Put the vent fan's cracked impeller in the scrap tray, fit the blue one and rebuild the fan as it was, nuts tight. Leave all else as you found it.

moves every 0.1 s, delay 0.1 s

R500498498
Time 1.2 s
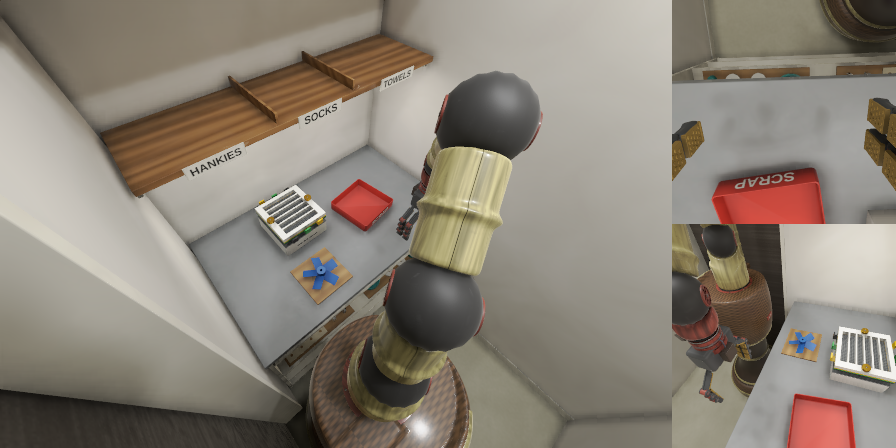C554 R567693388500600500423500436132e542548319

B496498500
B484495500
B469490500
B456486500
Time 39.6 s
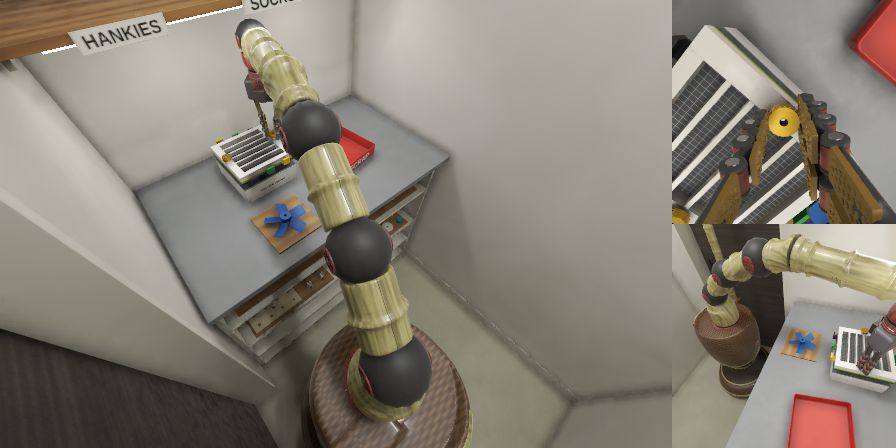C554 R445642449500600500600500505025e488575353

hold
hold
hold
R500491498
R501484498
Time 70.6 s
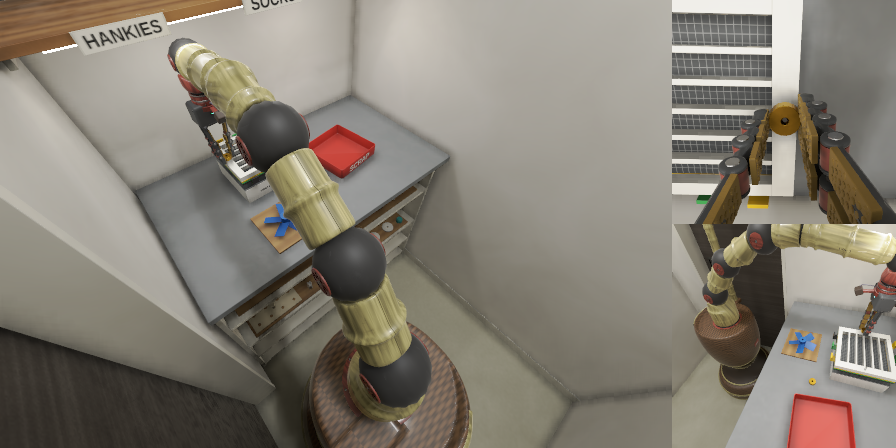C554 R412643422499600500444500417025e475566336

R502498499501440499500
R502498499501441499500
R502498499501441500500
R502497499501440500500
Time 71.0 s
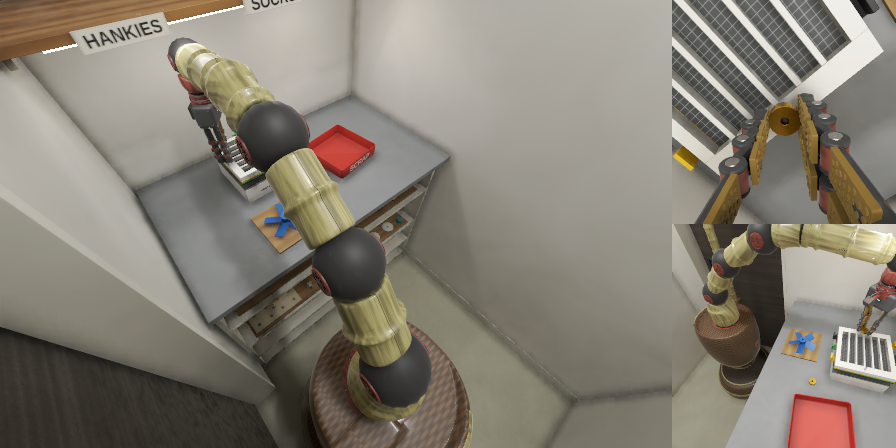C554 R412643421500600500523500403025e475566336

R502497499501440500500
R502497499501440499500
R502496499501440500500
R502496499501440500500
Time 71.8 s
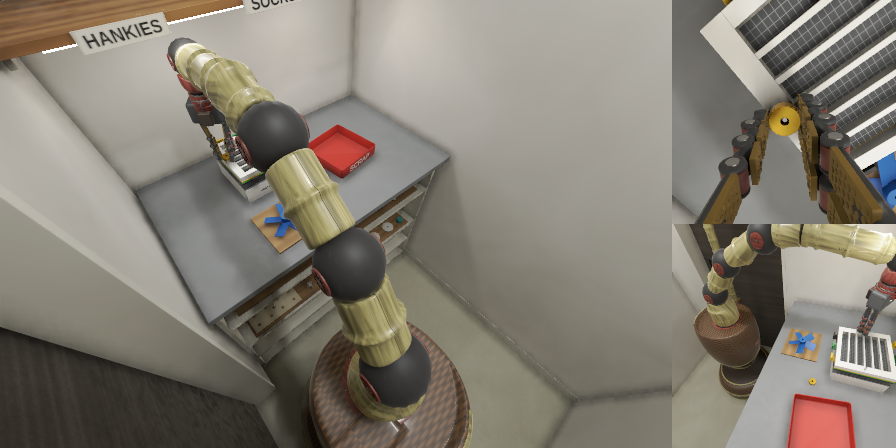C554 R412642421500600500597500522025e475566336

hold
hold
hold
hold
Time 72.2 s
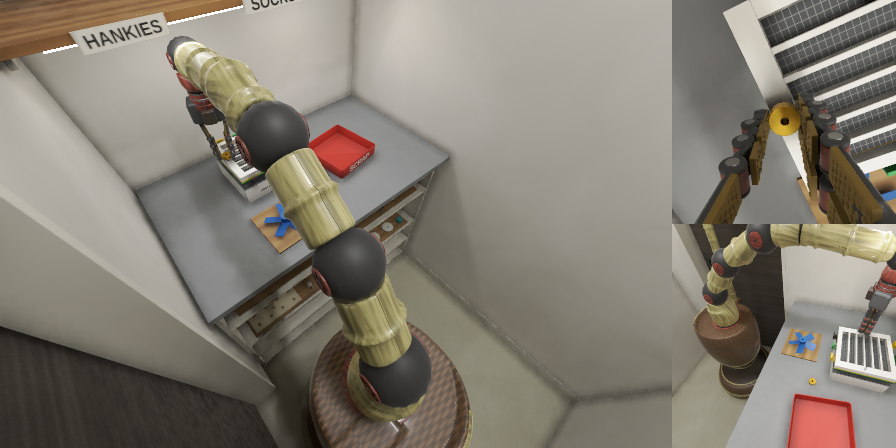C554 R412642421500600500594500534025e475566336

R502493500500500500500
R502488499
R502486499
R502490498500501500500
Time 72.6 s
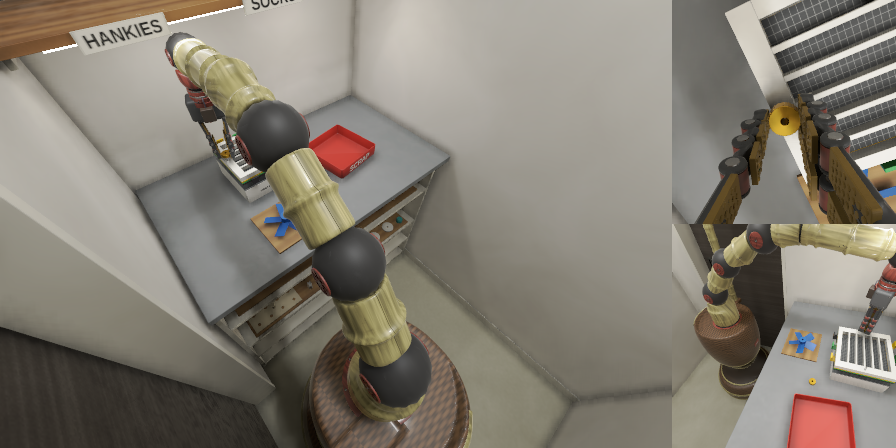C554 R412639421500600500594500534025e475565336

R503495492500505500500
R504498483500511500500
R507498468500520500500
R509500455500528500500
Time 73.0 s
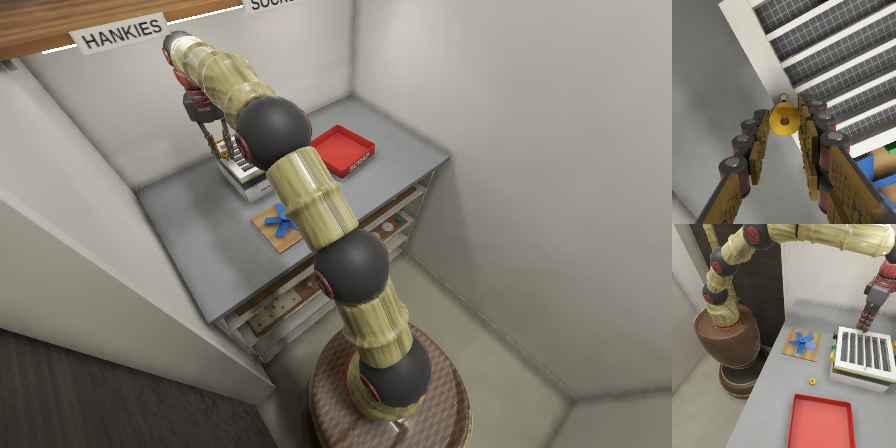C554 R413638415500600500598500519025e478560330

R511504446500534500500
R512511443499536500500
R512520446499535500500
R510528450499533500500
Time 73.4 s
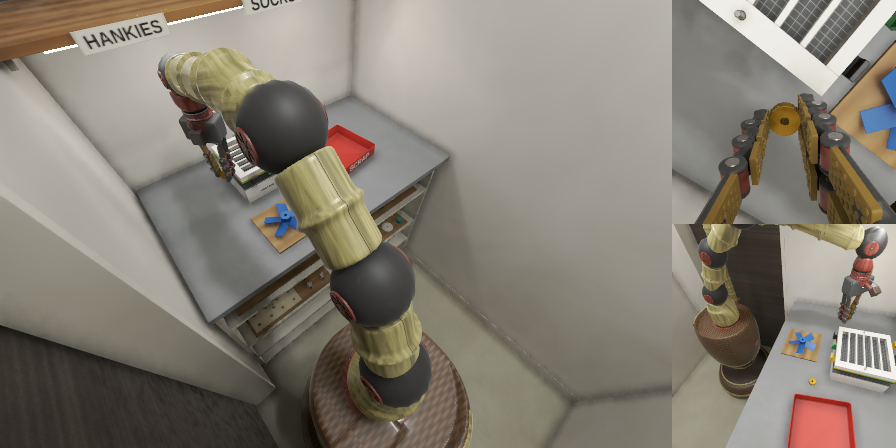C554 R417643394500600501596501472025e484548315

R509535455499530500500
R509539459499527500500
R509541462499526501500
R508539464499524501500
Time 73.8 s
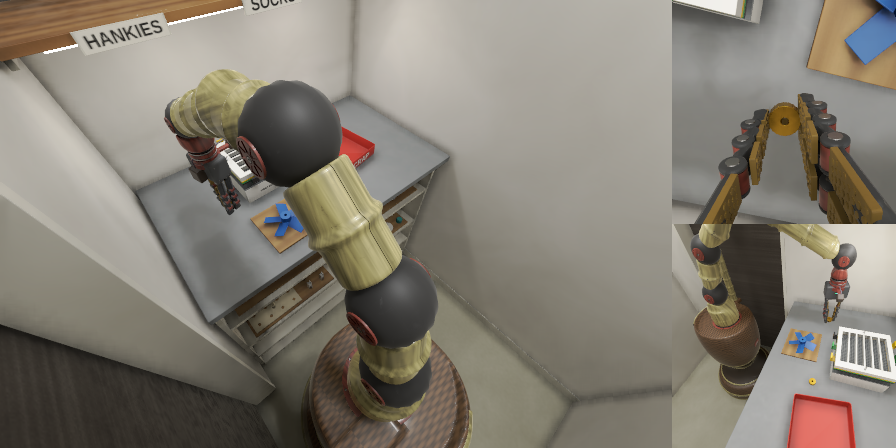C554 R420659376500600501578500437025e487545307

R506533473500517500500
R504527484500510500500
R502519494
R502513498
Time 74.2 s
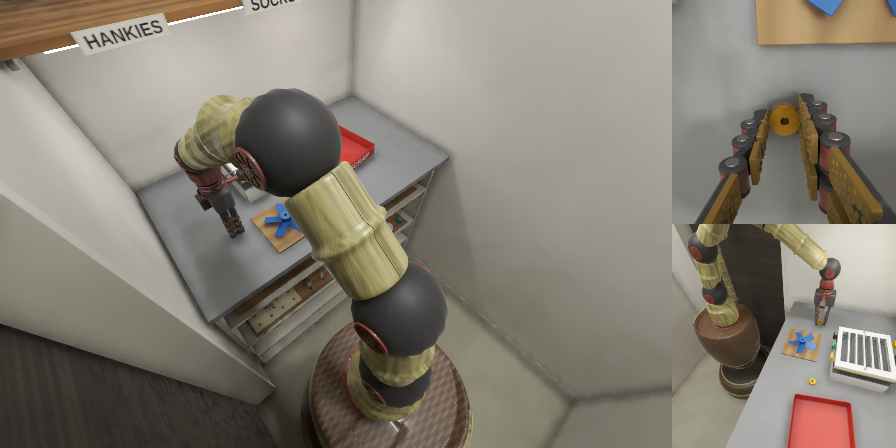C554 R421671369500600501565500424025e486546306

R502504500
hold
hold
R501500500499501500540
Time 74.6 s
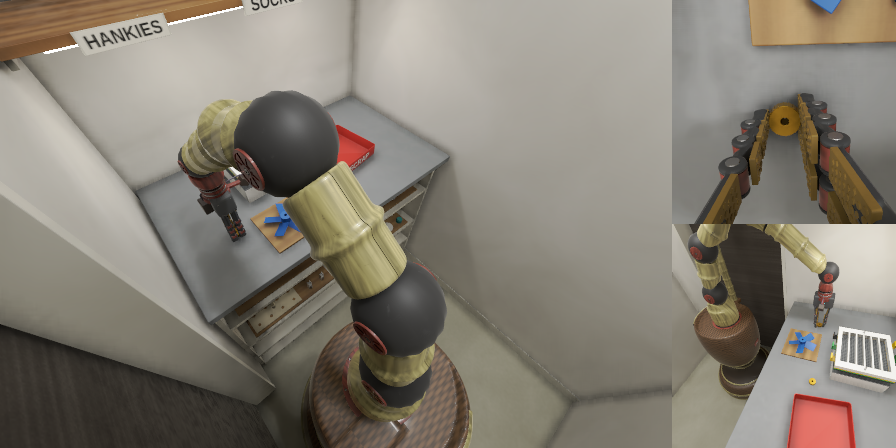C554 R421673369499600501565501424025e486546306

R501500500499501500540
R501500500500500500540
R501500500500499500540
R501500500500500500540
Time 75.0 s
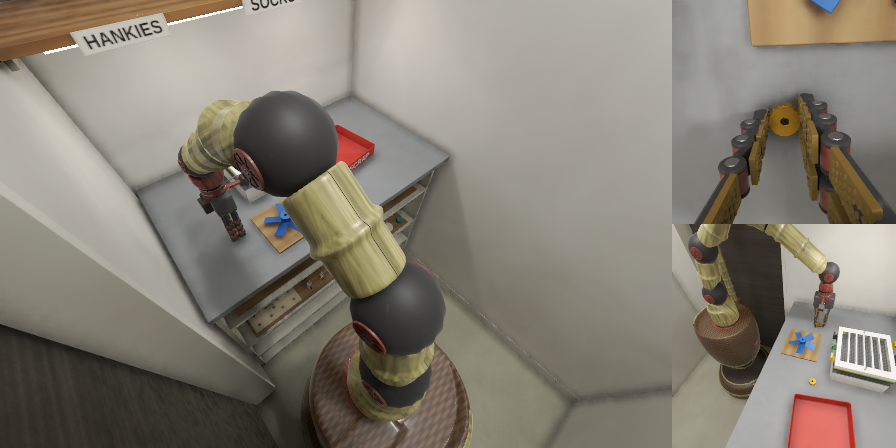C554 R421673369500600500565500424027e486546307

R501498500500500500540
R502497500500500500534
hold
R501498500
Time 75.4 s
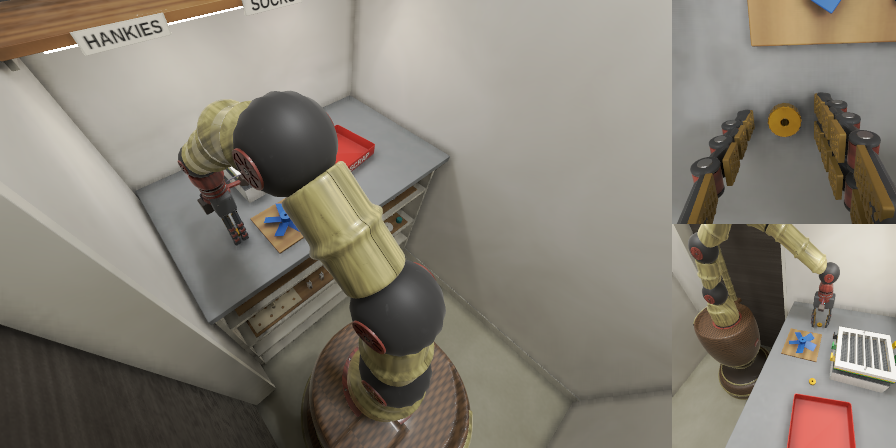C554 R422673369500600500565500424063e486547307

hold
hold
hold
R502493500
R502484500
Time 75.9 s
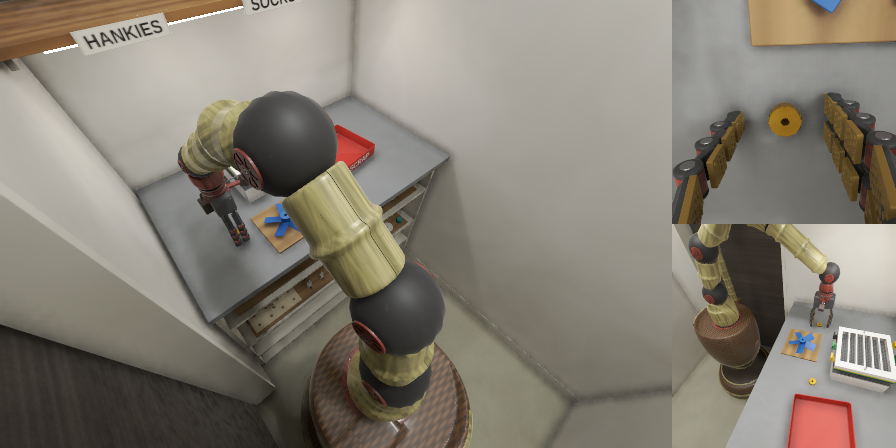C554 R421673369500600500565500424071e486546307

R502472506
R502462515
R504457524
R504455530500500500500
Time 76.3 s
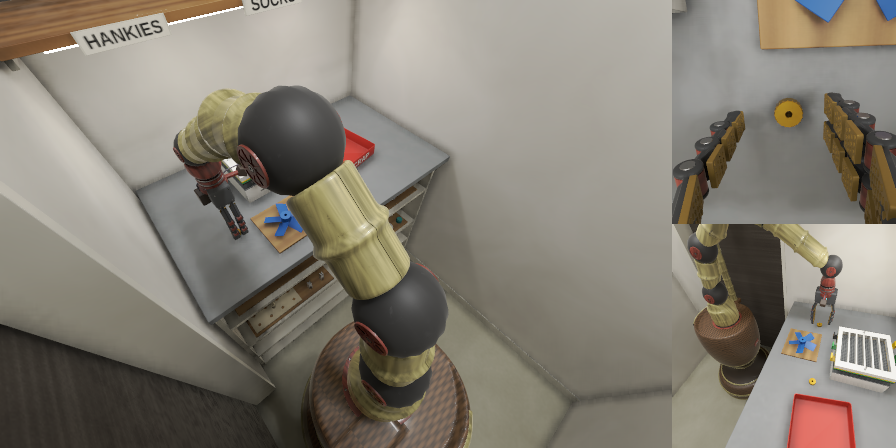C554 R422661373500600500565500424071e489544306

R505456535
R505459539
R506467544
R506475549
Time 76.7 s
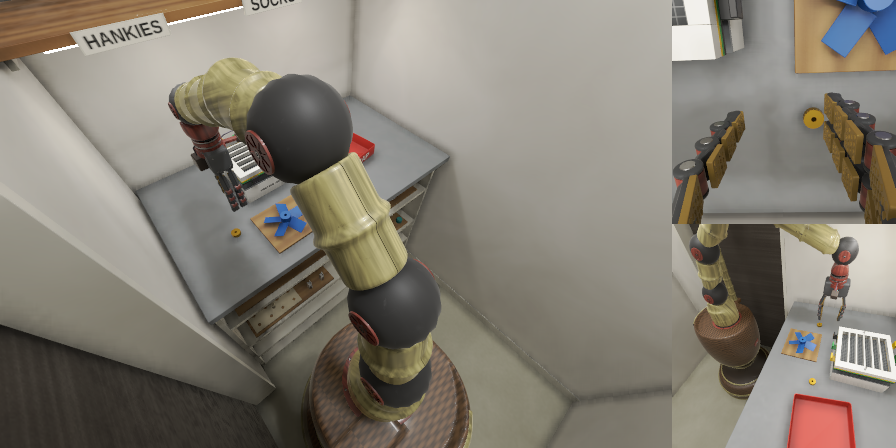C554 R423645387500600500565500424071e489544312

R506484553
R506489555
R507493556
R507496556
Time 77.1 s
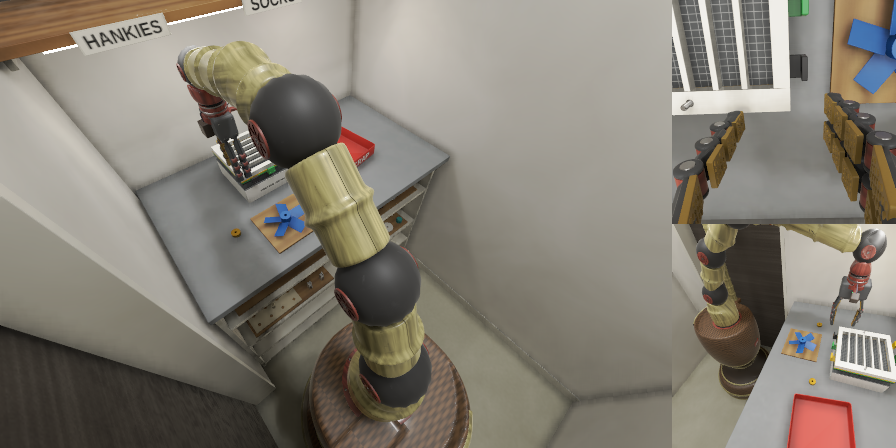C554 R425639408500600499565499424071e485552325

R507498554
R506498551
R505498542
R503499530
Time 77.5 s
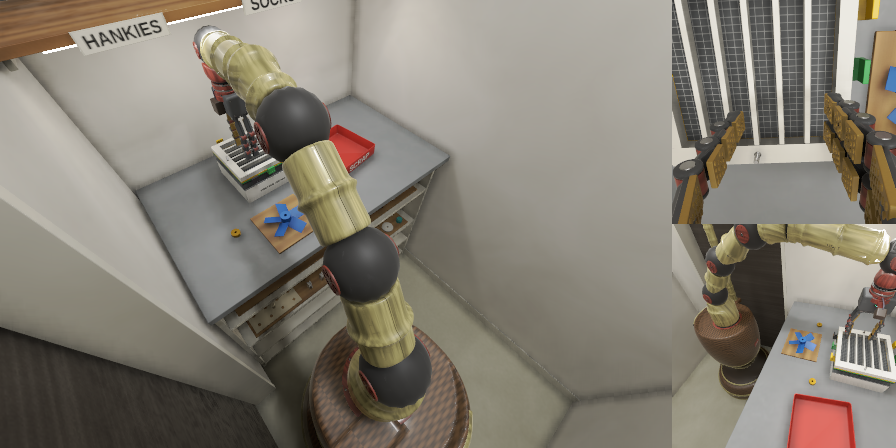C554 R428638429500600499565499424071e482565340

R502499516
hold
R501498500
hold
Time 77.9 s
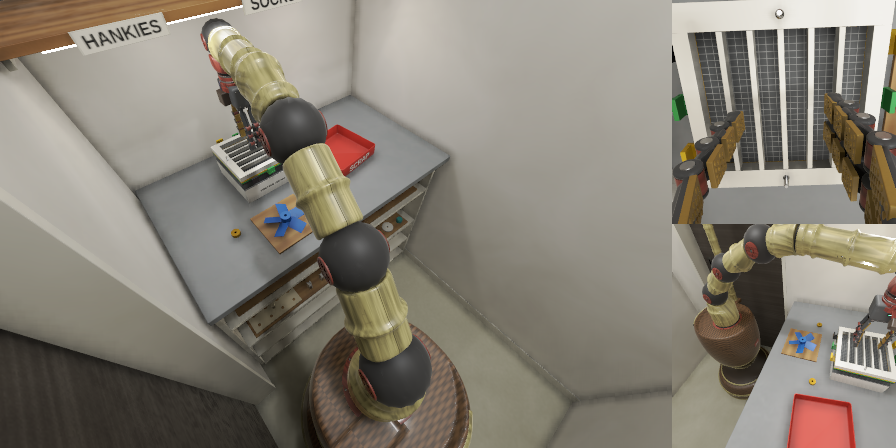C554 R429638435500600499565500424071e481569344

hold
hold
hold
hold
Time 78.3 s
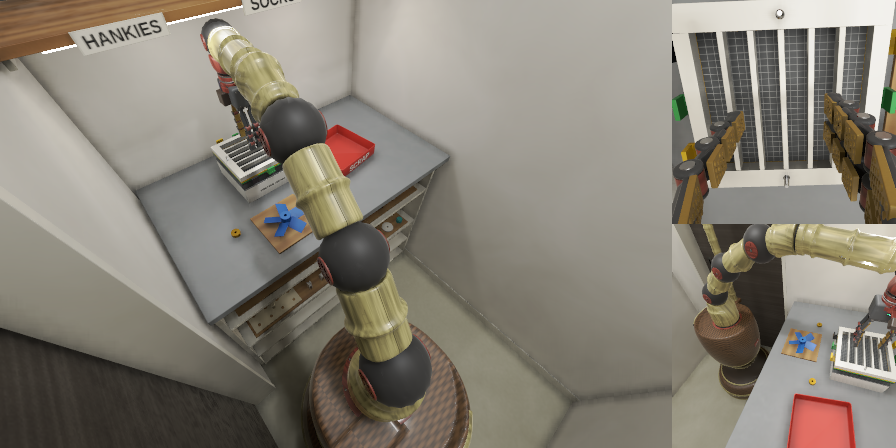C554 R428638436500600500565500424071e481569344

R500498498
hold
R500498499
hold
hold
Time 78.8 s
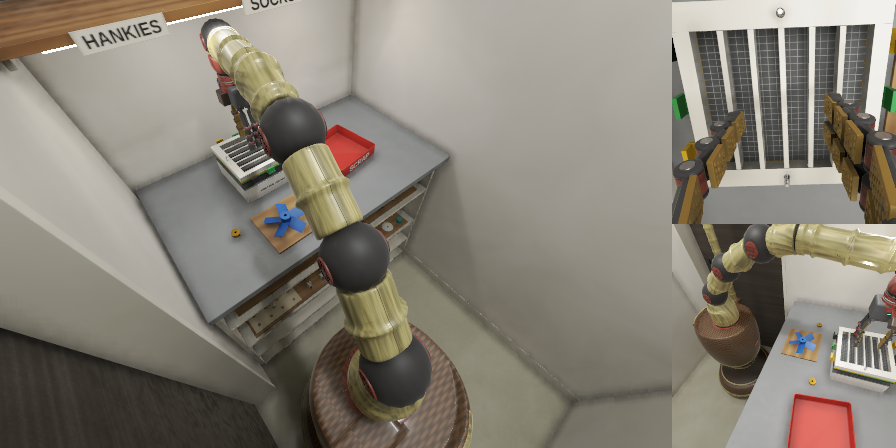C554 R428638436500600500565500424071e481569344

hold
R501505498
R501512498
R501518498
R501519499
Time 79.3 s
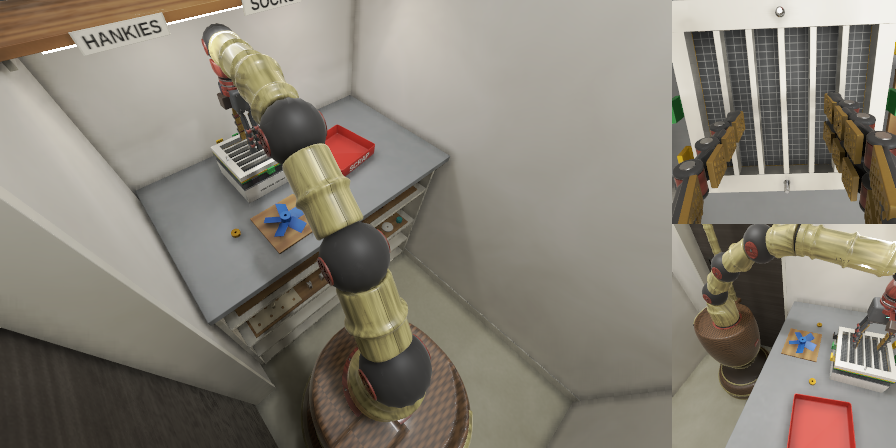C554 R428642435500600500565500424071e481569344

R501516499
R501510499
R501504499
hold
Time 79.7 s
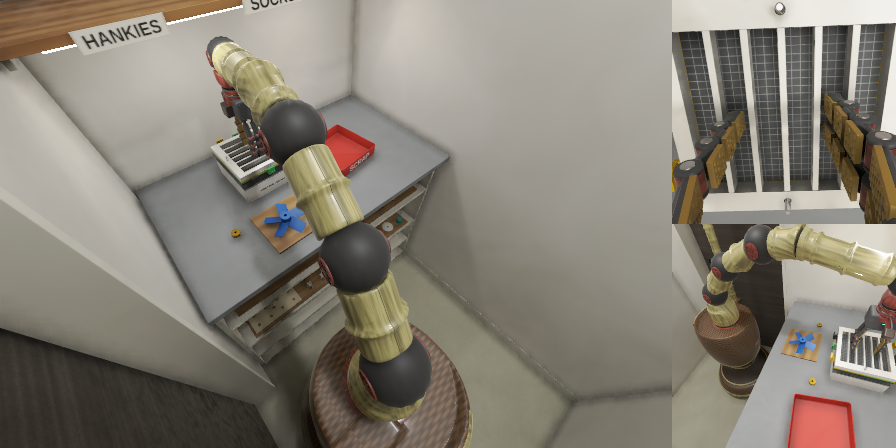C554 R428648435500600500565500424071e481570344

hold
hold
R500498499500501500484
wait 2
R501499498
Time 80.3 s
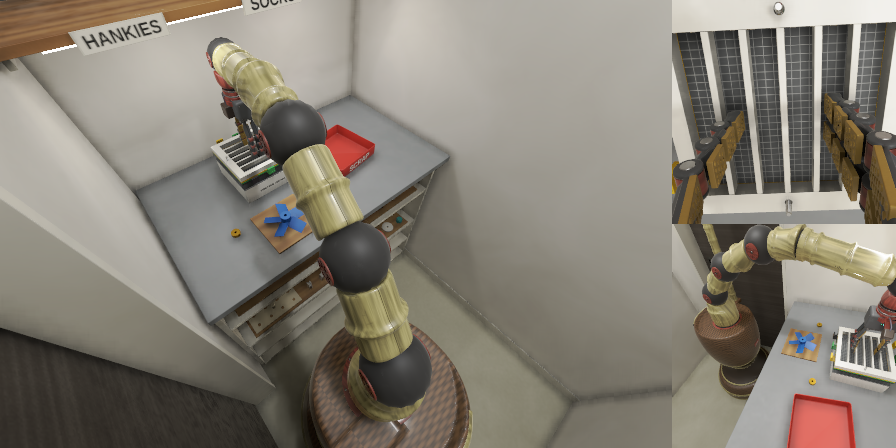C554 R428648436500600500564500424071e481570344

hold
hold
R501498499
hold
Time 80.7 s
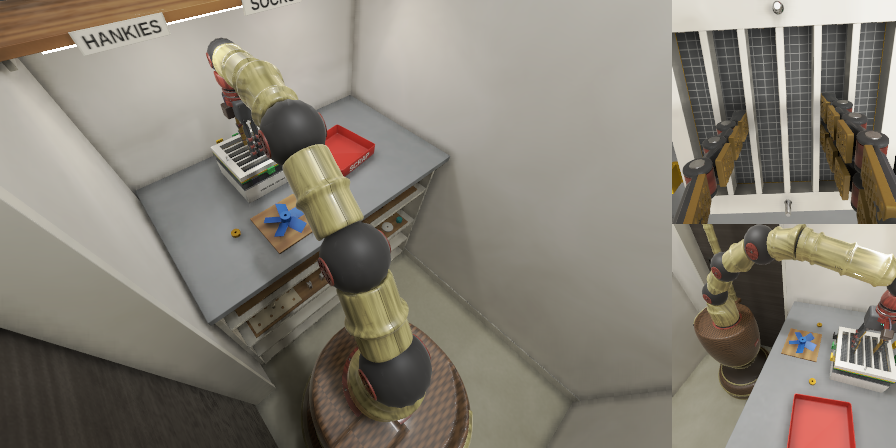C554 R428648435500600500564500424062e481570344

hold
R501498499501500500490
R501493499
R501483499
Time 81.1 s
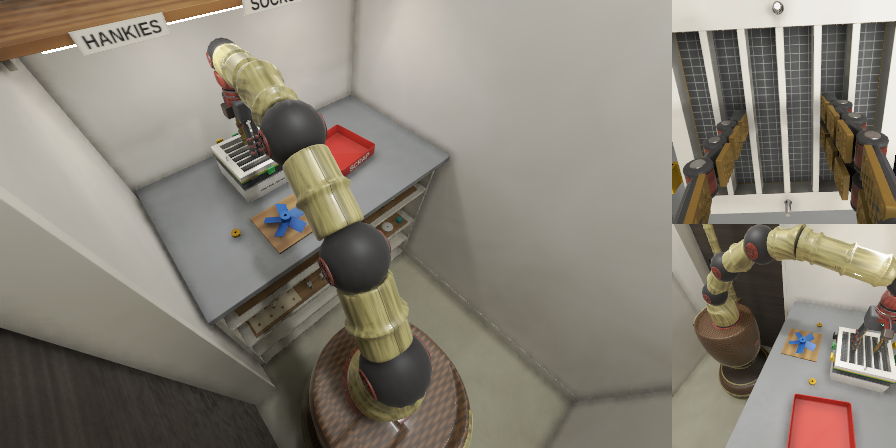C554 R428648435500600500564500423061e481569344

R500475499
R501473498
R500479498
R500486498
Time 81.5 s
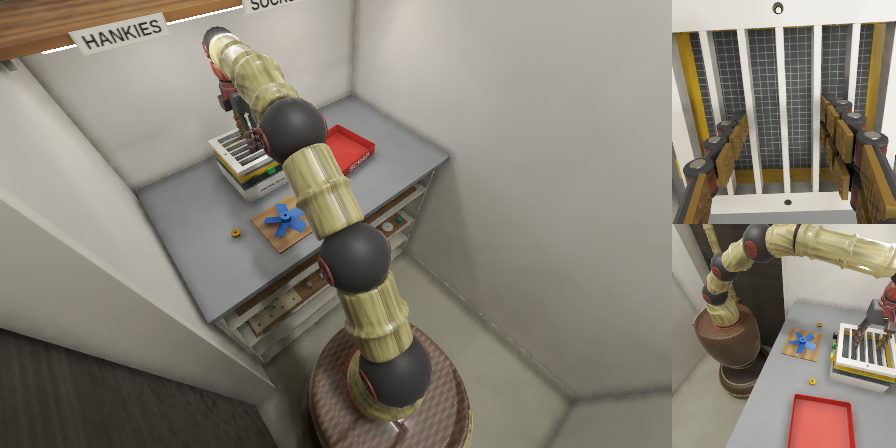C554 R428640435500600501564501424061e482568343

R494494493
R486497486
R474497477
R464498468
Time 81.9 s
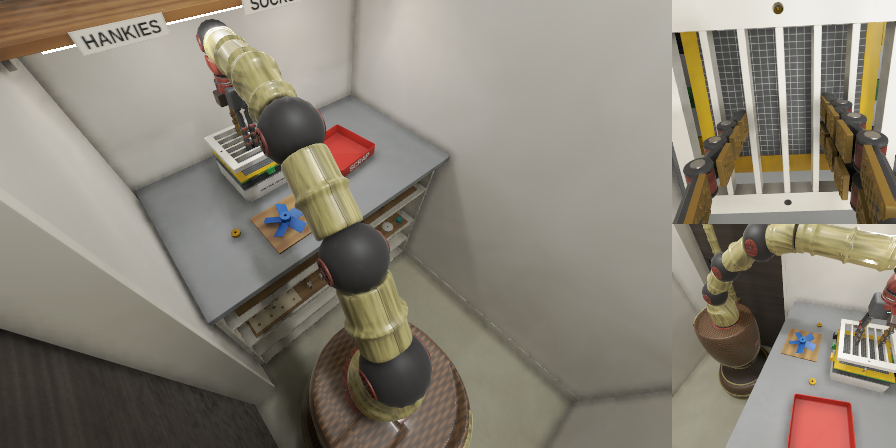C554 R424638432500600501564501424061e479567340

R458499463
R455498460
R455498460
R455498461
